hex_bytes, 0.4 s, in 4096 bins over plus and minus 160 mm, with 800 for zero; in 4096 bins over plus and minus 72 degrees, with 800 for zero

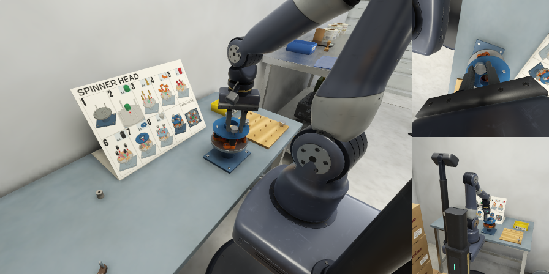R 100 354 529, 0 100 0, -100 0 7, 28. Base. Camera 1314, 2 60 80, 100 -3 0

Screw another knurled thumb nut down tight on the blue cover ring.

7F87FF7F7800802CE1FFF800800800
